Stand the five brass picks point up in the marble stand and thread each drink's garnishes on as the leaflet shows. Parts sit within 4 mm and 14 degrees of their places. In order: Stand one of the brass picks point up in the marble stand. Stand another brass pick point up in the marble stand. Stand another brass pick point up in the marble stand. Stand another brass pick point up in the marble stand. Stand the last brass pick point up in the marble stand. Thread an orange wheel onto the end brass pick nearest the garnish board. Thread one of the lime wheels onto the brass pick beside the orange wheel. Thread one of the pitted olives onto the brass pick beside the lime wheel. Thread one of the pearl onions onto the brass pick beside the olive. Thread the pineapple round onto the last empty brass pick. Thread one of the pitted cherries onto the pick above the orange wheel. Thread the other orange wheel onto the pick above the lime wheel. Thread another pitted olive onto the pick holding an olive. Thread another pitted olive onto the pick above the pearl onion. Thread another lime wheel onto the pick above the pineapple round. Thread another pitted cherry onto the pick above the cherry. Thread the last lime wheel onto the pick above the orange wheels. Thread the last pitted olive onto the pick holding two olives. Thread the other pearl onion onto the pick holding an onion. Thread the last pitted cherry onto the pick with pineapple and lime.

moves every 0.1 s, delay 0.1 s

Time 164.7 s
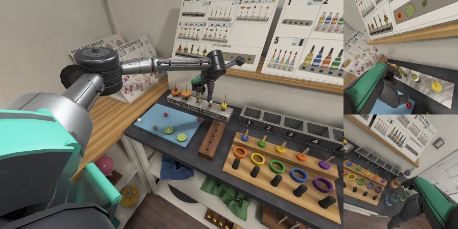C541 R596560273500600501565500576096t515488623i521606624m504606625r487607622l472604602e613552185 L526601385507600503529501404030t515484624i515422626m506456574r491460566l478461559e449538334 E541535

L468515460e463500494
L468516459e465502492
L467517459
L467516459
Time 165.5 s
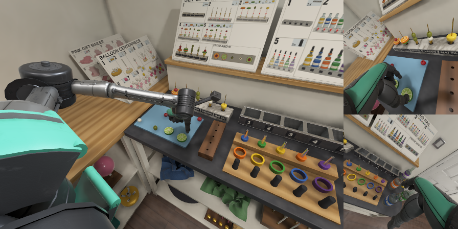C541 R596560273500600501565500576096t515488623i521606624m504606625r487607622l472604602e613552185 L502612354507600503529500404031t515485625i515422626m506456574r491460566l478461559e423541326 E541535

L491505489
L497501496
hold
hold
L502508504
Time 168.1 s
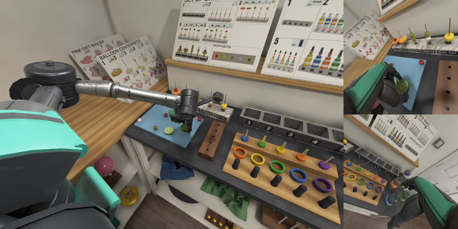C541 R596560273500600501565500576096t515488623i521606624m504606625r487607622l472604602e613552185 L509609358507600502529500404024t515481624i515428625m506456569r490460561l479460555e430541330 E541535

L540475521
L540474522
L541474522
L541477523
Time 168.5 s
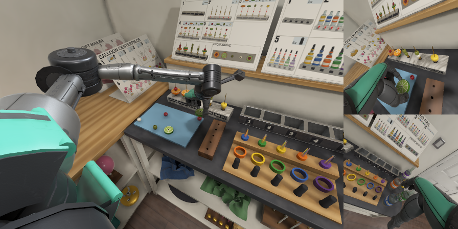C542 R596559272500600501565500576096t515488623i521606624m504606625r487607622l472604602e613552185 L525598367507600502529500404024t515481624i515428625m506456569r490460561l479460555e445536334 E541535

L541481524
L541487526e542494500
L539491526
L531494521
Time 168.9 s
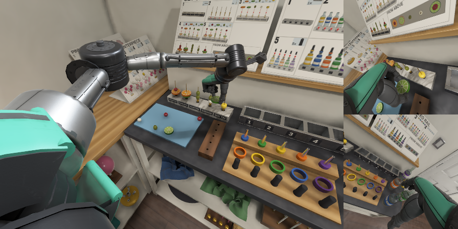C541 R596560273500600501565500576096t515488623i521606624m504606625r487607622l472604602e613552185 L543593378507600501529499404024t515481624i515428625m506456569r490460561l479460555e463535334 E541535

L520499514
L510499508
hold
hold
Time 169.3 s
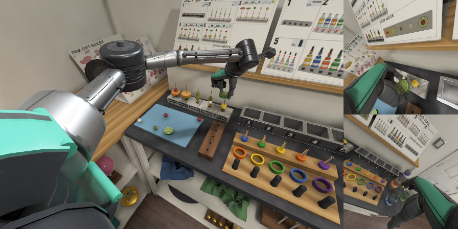C541 R596560273500600501565500576096t515488623i521606624m504606625r487607622l472604602e613552185 L548593382507600501529500404024t515481624i515428625m506456569r490460561l479460555e470535334 E541535

hold
L504501507
L509501514
L510502515t499494500i501504500m500500499r500499499l500500499
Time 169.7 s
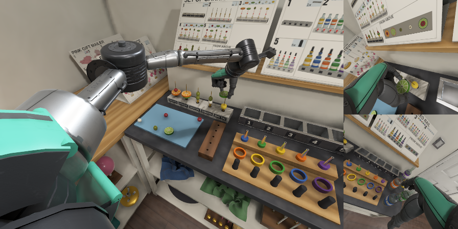C541 R596560273500600501565500576096t515488623i521606624m504606625r487607622l472604602e613552185 L550593385507600502529500404024t515481624i515428625m506456569r490460561l479460555e472536333 E541535

L508502512
L504503507
L502503503
L500505501
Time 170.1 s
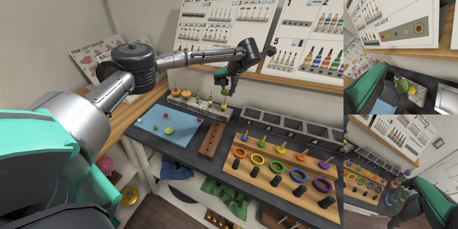C541 R596560273500600501565500576096t515488623i521606624m504606625r487607622l472604602e613552185 L552594388507600502529500404023t514480625i515427626m506456568r490459560l478460555e476537332 E541535

L500506501
L500507500
L500509500
L500513500
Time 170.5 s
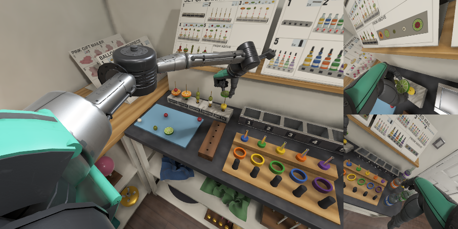C541 R596560273500600501565500576096t515488623i521606624m504606625r487607622l472604602e613552185 L552597388507600502529500404023t514480625i515427626m507456568r490459560l478460555e476539332 E541535

L499516500
L499518500e502505500
L500520500e501505499
L500518499
